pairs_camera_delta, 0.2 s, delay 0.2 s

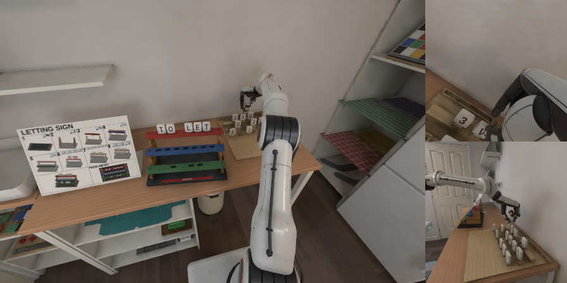R 196 -208 1056, -5 64 77, -23 -76 61, 6, tips 22 47 176, 22 86 178, 9 61 105, -14 57 93, -30 56 85. Base. Camera 678, 0 -75 -67

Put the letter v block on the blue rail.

position x=+6 y=+4 z=+11 rotation rx=+0.9 ry=+0.0 rz=+0.0 grip=+1 thumb thumb_x=+0 thumb_y=+0 thumb_z=+0 index index_x=+0 index_y=+0 index_z=+0 middle middle_x=+0 middle_y=+0 middle_z=+0 ring ring_x=+0 ring_y=+0 ring_z=-1 little little_x=+0 little_y=+0 little_z=+0 | base forward=+0 left=+0 turn_left=+0.0
